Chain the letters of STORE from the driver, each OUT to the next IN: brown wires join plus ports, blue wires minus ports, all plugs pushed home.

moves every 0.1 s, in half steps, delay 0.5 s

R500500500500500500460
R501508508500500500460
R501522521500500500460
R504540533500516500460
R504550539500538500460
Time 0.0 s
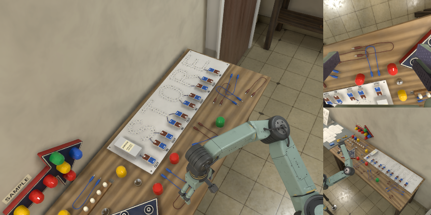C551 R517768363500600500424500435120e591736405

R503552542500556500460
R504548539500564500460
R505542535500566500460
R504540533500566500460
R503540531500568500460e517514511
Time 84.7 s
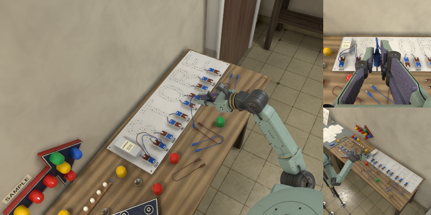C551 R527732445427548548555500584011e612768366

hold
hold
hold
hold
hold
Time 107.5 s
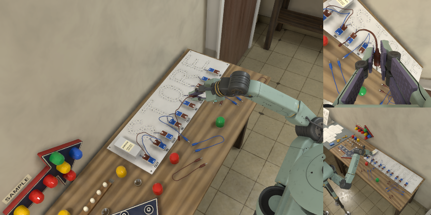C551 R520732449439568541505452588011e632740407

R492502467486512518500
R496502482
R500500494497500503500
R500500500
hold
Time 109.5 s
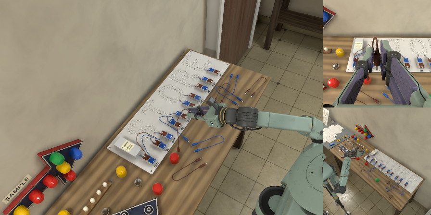C551 R516732428426547548555500584011e643741398

hold
hold
hold
hold
hold
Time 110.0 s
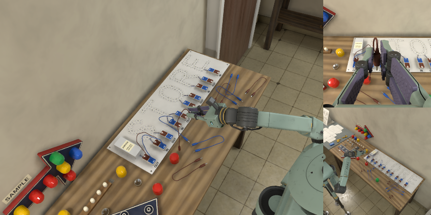C551 R516732428426547548555500584011e643741398

hold
hold
hold
hold
hold
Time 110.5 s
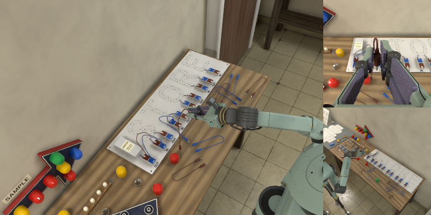C551 R516732428426547548555500584011e643741398

hold
hold
hold
hold
hold
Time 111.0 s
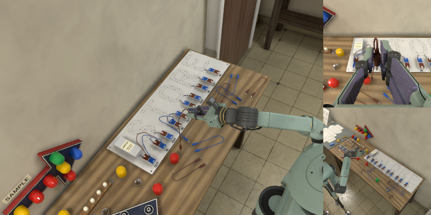C551 R516732428426547548555500584011e643741398

hold
hold
hold
hold
R500520500
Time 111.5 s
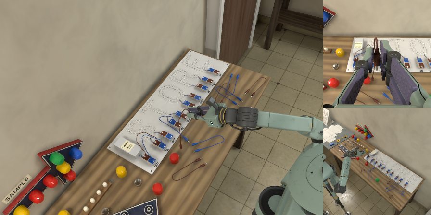C551 R516732428426547548555500584011e643741398

R498542501
R495572504
R490594508
R482604513
R475608518
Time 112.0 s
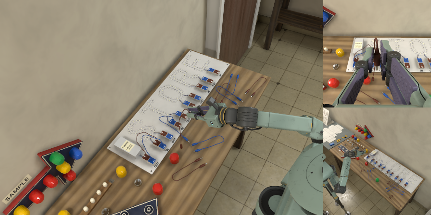C551 R516733428426547548555500584011e643741398

R464604522
R454598530
R446592538e454532549
R439586542e445534553
R432578547e438540556
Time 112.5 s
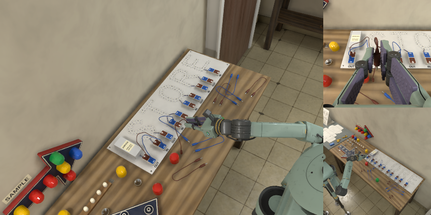C551 R514752430426547548555500584011e646749399

R429572555e431546554
R426562560e428544548
R428556564e426536541
R441556565e441538531
R463554561e462536519
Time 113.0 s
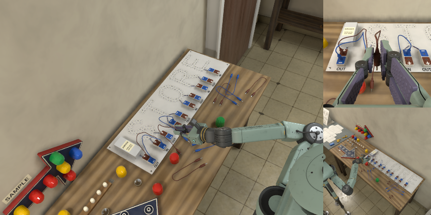C551 R499780439426547548554500584011e636759411

R485544546
R499530530
R504512516
hold
hold
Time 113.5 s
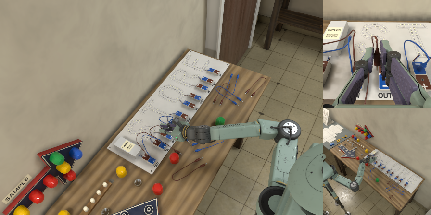C551 R481797455426548547554500584011e618770423

hold
hold
hold
hold
hold
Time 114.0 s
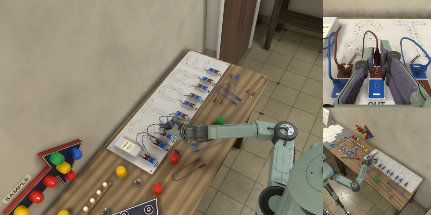C551 R480803460426547548554500584011e616775424

hold
hold
hold
hold
hold
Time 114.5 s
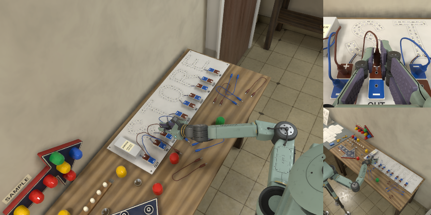C551 R480803460426547548555500584011e616775424

hold
R499508498
R499514498
R500514500
R502512499
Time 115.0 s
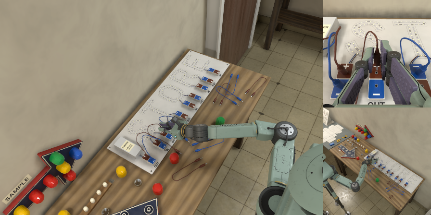C551 R480803460426547548555500584011e616775424

R502508499
hold
R502502499
hold
hold
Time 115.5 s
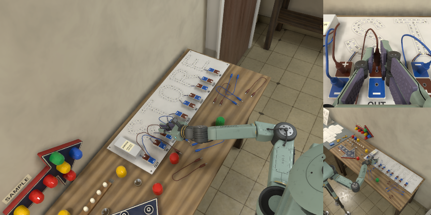C551 R480805460426547548555500584011e616776424

hold
hold
hold
hold
hold
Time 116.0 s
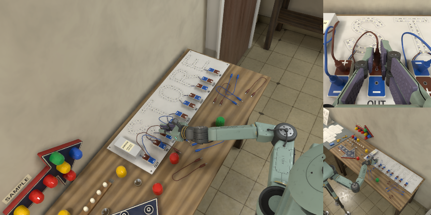C551 R481806460426547548555500584011e616777423

hold
hold
hold
hold
hold
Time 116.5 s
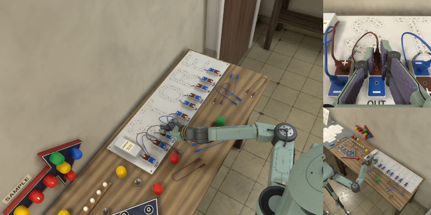C551 R481806460426547548555500584011e616778423

hold
R503502497497500493500
R507500495492500484500
R507502495484500474500e475412503
R506502498476502464500e454394502
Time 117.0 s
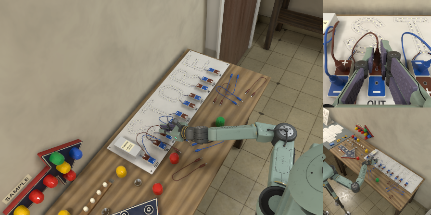C551 R481806460426547548555500584011e616778423

R504504500470502454500
R499504503465500447500
R495504504465500447500
R494502502466500451500
R496502501474500460500
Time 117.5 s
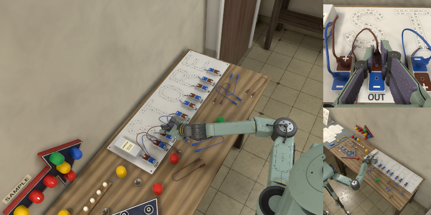C551 R482805459431557545554500584012e614767424

R498502501483500472494
R498500501492500486494
R500500500499500496494
hold
hold
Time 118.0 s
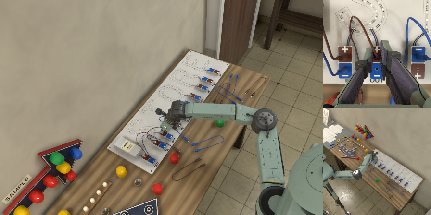C551 R481806460469593520555500584012e590750425

R500500500
hold
hold
R502502499504502505500
R503502497510500509500
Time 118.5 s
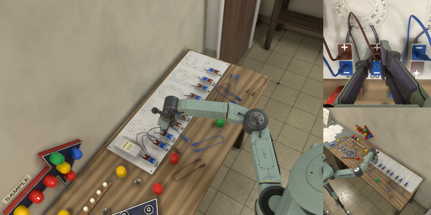C551 R481806460478596515554500584011e581749425

R504504499507500508500
R502506499
R500512500
R500518500
R500526500
R500528500
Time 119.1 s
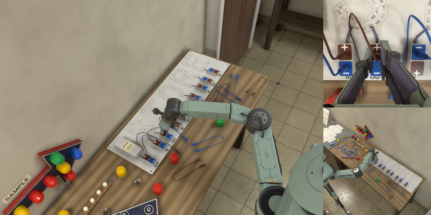C551 R481806459474595519555498584011e584749425

R500534500
R500536500
R500534500
hold
hold
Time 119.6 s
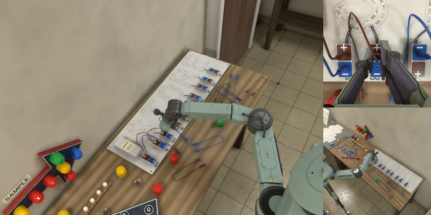C551 R481807459473594520555499583011e585750425

R500512500
R500500500
R500496500
hold
hold
R502496499500500500510
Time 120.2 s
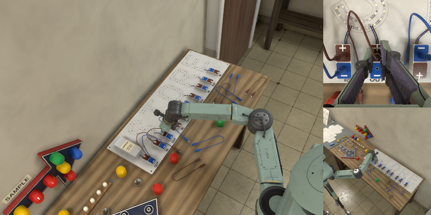C551 R481808460472594520555499583011e585750426

R502496499500500500506
hold
hold
R501492497
R507474495
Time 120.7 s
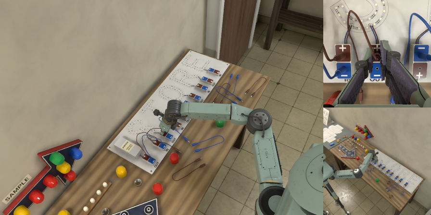C551 R481808460473595519555499584011e585750425

R514446491500500500505
R519420488499500498500e513468489
R521400488496502495500e502480493
R518392491490506491500e480492497
R528400496486512486500e471490496
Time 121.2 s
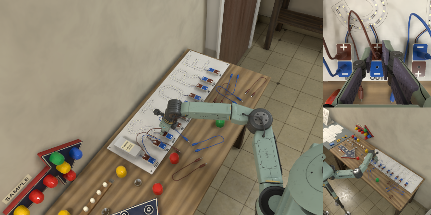C551 R482806459473595519555499584017e585749425

R551416498483514483500
R568456500482516481500
R573518500481516479500
R564570499481518477500
R544598498481516479500
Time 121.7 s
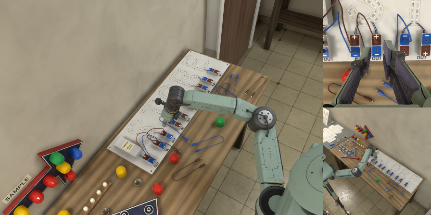C551 R487783457478596515557500582022e586744423

R526600496487512483500e502530512
R520598497491510486500e500528511
R514578497495506491500
R508554499
R502530499
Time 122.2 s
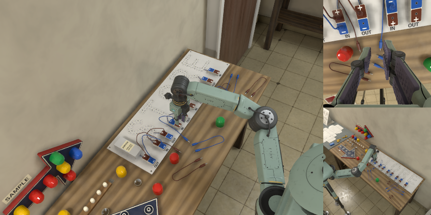C551 R503784456497600501569502572022e587743423

R502512499500500500500
hold
R500498500
hold
hold
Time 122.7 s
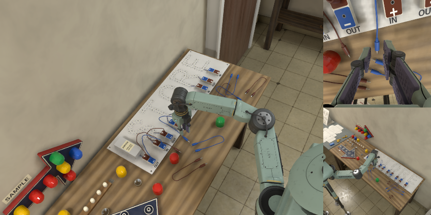C551 R507804456505600495573500568022e588750426

R498518501
R498538501500498500500
R498550501
R500548500501498502500
R501538497
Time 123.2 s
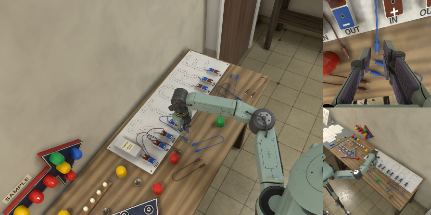C551 R507805456505600495574500568022e588751426

R499526498
R501512502
hold
hold
R500500500500500500488
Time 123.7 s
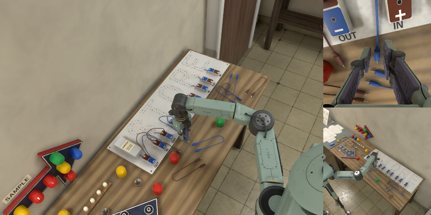C551 R507815456505600495572500569022e589755427

hold
hold
hold
hold
hold
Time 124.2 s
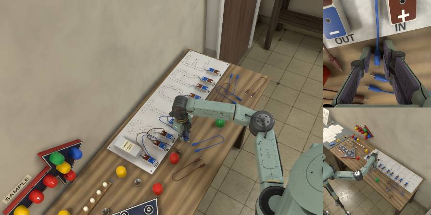C551 R507817456504600495573500569022e589757427

R500478500
R500454500503498501500
R496424500511496513500
R491404499519492527500
R485398501528490541500
R477408500535488549500
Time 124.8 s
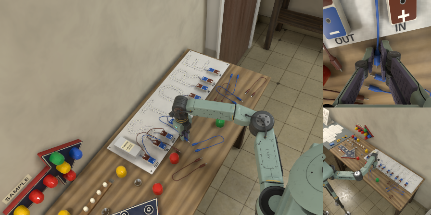C551 R507817456504600495573500569011e589757427

R461420500539486552500
R448438498541486551500
R438486500542488550500e552548497
R435534503542490548500e539576507
R447566507534492540500
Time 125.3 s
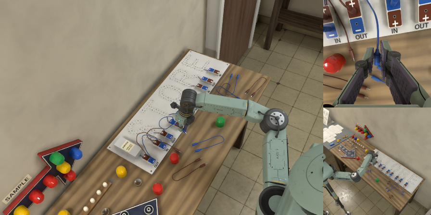C551 R505795456482598512568504574011e599749424

R462576506528494530500
R476566505515496518500
R487548505505498507500
R495528504
hold
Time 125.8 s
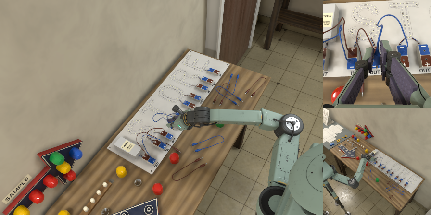C551 R492788456443573538558502582011e615756421

hold
hold
R502504499
R504508499
R504510499
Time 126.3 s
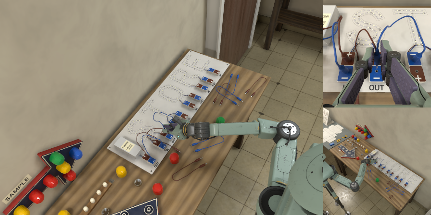C551 R485802457432558545555500584011e617771423

R500510500
R500510500
R500510500
hold
R501504497
R502504499
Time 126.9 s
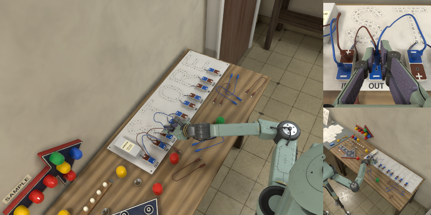C551 R486804457432558545555500584011e618772423

R502504499
hold
hold
hold
hold
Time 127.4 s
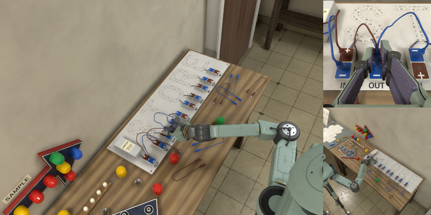C551 R486805457432558545555500584012e618774423

hold
R505502496498500494500
R509502495493500488500
R509502495488500479500
R506502498481500473500
R502504499477500468500
R500502500475502462500
R498502501474508460500
